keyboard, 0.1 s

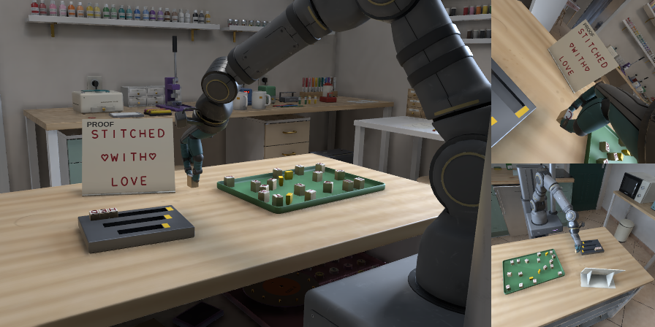R -100 233 911, 0 100 0, -50 1 87, 7, tips 13 25 104, 13 52 105, 6 37 53. Base. Camera 307, 0 22 97, 100 -1 0

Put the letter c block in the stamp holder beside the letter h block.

> a21 f1 s16 e1 j1 x7
